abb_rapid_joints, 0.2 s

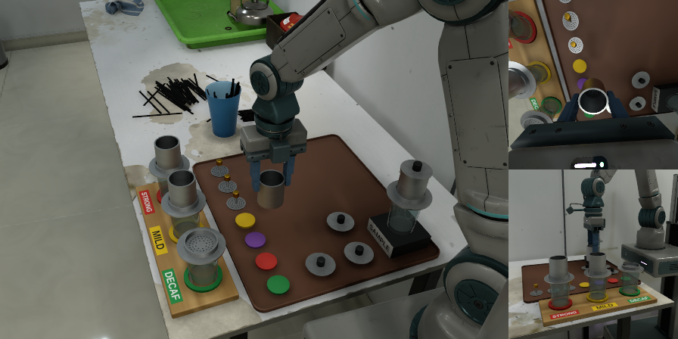R joints -25 18 1 119 -1 43 26, 438 184 146, 0 0 -100, 0 -100 0, 51. Torso joints 449. Camera -229 427 743, 74 -23 -63, -29 -96 2
MoveAbsJ [-25.0,18.0,1.1,118.9,-0.6,43.0,26.3], vmax, fine, tool0;
g_MoveTo 51.1;
Set_torso [448.8];

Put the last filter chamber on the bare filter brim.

MoveAbsJ [-31.1,16.4,3.0,116.8,-1.0,46.8,34.4], vmax, fine, tool0;
g_MoveTo 47.3;
